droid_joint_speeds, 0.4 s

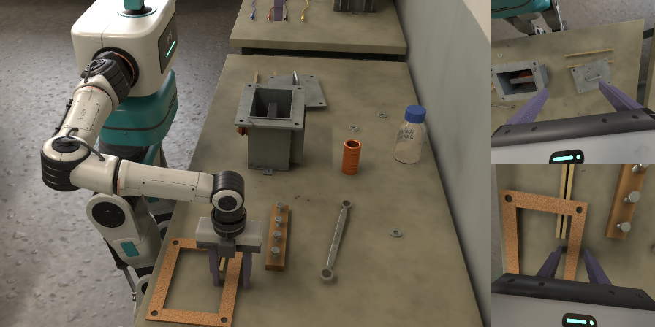R joints 110 89 -121 95 -88 79 -83, 372 -527 902, 0 4 -100, 100 -2 0, 54. L joints 150 37 -126 88 -46 99 -141, 427 238 1234, 0 0 -100, 0 100 0, 128. Torso joints 391. Base. Camera 484 -1299 1784, -8 80 -59, 99 10 0

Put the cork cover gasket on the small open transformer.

[-0.03, -0.01, -0.02, -0.02, 0.01, -0.04, -0.01, 0.58, 0.00, -0.01, 0.00, -0.01, 0.00, 0.00, 0.00, 0.00, 0.000, 0.000, 0.000, 0.000]
